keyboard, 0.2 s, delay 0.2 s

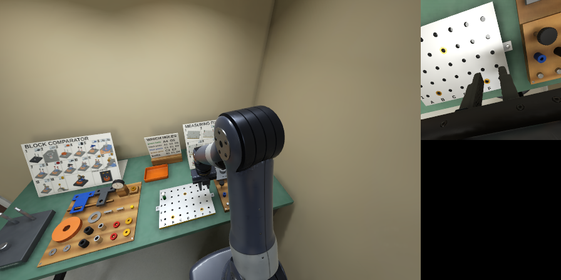R -30 615 410, 0 100 0, 96 0 27, 27. Base. Camera 706, 0 61 79, 100 0 0

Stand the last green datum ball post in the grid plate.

> d48 w2
